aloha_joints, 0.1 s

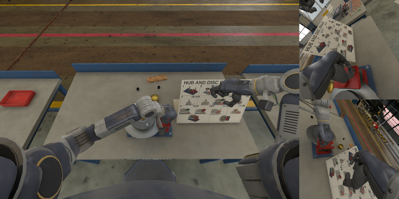R joints 82 47 -55 113 77 -101 -33, 382 -309 312, 0 0 -100, 70 71 0, 16, tips 17 25 107, 17 69 108, 6 43 74, -10 40 66, -21 39 60. L joints 21 32 -81 100 33 -66 -3, 350 -98 148, 0 0 -100, -35 94 0, 4, tips 15 -34 124, 16 -60 125, 7 -45 63, -10 -42 56, -22 -42 50. Torso joints 729. Base. Head 0 57. Camera 102 -1 756, 54 0 -84, 0 -100 0
[0.361, 0.551, -1.411, 1.741, 0.585, -1.156, -0.050, 0.04, 0.015, -0.034, 0.124, 0.016, -0.060, 0.125, 0.007, -0.045, 0.063, -0.010, -0.042, 0.056, -0.022, -0.042, 0.050, 1.439, 0.817, -0.959, 1.972, 1.342, -1.762, -0.570, 0.17, 0.017, 0.025, 0.107, 0.017, 0.069, 0.108, 0.006, 0.043, 0.074, -0.010, 0.040, 0.066, -0.021, 0.039, 0.060, 0.729, 0.000, 0.000, 0.000, 0.002, 0.999]

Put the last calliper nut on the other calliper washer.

[0.360, 0.551, -1.411, 1.740, 0.584, -1.158, -0.049, 0.00, 0.017, -0.042, 0.122, 0.017, -0.051, 0.123, 0.007, -0.045, 0.063, -0.011, -0.042, 0.056, -0.022, -0.042, 0.050, 1.438, 0.818, -0.958, 1.972, 1.343, -1.762, -0.569, 0.17, 0.017, 0.024, 0.107, 0.017, 0.069, 0.108, 0.006, 0.044, 0.073, -0.010, 0.040, 0.066, -0.022, 0.039, 0.059, 0.728, 0.000, 0.000, 0.000, 0.001, 0.999]
